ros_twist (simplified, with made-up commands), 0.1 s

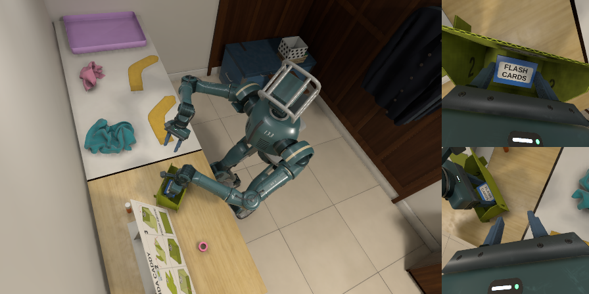R 528 -146 189, 45 23 -86, 45 -89 0, 50. L 591 2 65, 20 -22 -95, -73 -68 0, 79. Base. Camera 866 494 1300, -42 -39 -82, -84 52 18

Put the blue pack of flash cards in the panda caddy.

right_twist: {linear: {x: 0.000, y: 0.000, z: 0.000}, angular: {x: 0.00, y: 0.00, z: 0.00}}
right_gripper: {position: 0.050}
left_twist: {linear: {x: 0.002, y: -0.003, z: -0.108}, angular: {x: 0.00, y: 0.00, z: 0.00}}
left_gripper: {position: 0.076}
cmd_vel: {linear: {x: 0.000, y: 0.000}, angular: {z: 0.00}}
